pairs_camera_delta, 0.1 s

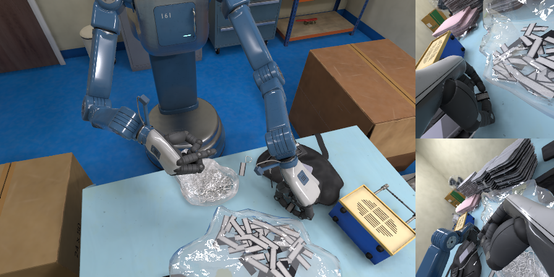R 9 42 806, 94 1 35, 20 80 -56, 0, tips 30 63 114, 25 67 177, 9 62 106, -14 57 94, -32 55 84. L 292 254 931, -5 69 72, -73 -52 45, 12, tips 24 -43 155, 25 -89 157, 9 -64 90, -14 -61 80, -32 -59 72. Camera 1628, -1 -64 -77

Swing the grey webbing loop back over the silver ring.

R: position x=+0 y=+0 z=-1 thumb thumb_x=+1 thumb_y=+1 thumb_z=+0 index index_x=+0 index_y=+1 index_z=+1 middle middle_x=+0 middle_y=+0 middle_z=+0 ring ring_x=+0 ring_y=+0 ring_z=+0 little little_x=+0 little_y=+0 little_z=+0 | L: position x=+1 y=+0 z=+0 grip=+5 thumb thumb_x=+0 thumb_y=+4 thumb_z=+0 index index_x=+0 index_y=-4 index_z=+0 middle middle_x=+0 middle_y=+0 middle_z=+1 ring ring_x=+0 ring_y=+0 ring_z=+1 little little_x=+0 little_y=+0 little_z=+1
